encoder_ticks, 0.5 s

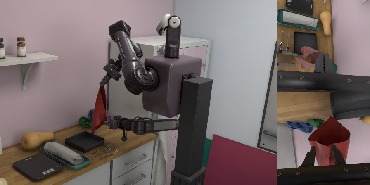R joints -12 -6 -58 95 66 -3 -8, 448 22 1018, 96 -14 -24, 14 99 0, 39. L joints 135 -14 -123 88 -84 22 86, 509 29 1246, 40 48 -78, 91 -10 41, 2. Torso joints 882. Base. Camera -764 1255 1708, 60 -75 -27, -77 -64 6
1910,1984,1389,3124,2799,2015,1954,39,3589,1888,653,3052,1094,2303,3026,2,882,0,0,2048

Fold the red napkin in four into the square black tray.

1918,1981,1397,3119,2792,2009,1955,39,3588,1888,653,3051,1094,2303,3026,3,882,0,0,2048
